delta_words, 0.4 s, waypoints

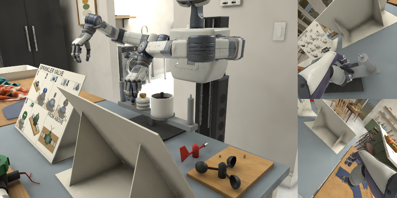R -352 164 1293, 0 100 0, -61 0 -79, 37, tips 15 21 124, 24 73 125, 7 73 125, -10 40 66, -22 39 59. L -80 304 1049, -1 100 1, 52 0 85, 23, tips 15 -28 124, 24 -66 125, 6 -66 125, -10 -40 66, -21 -40 59. Camera 417, -1 29 96, 100 3 0

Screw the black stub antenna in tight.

R right 1 down 1 tipaway 0 open 1t499499500i501501500r500501500l500500500 L right 0 tipnear 1 ccw 30 tipright 1 close 13t500493500i500507500m500507500r500499499l500500499
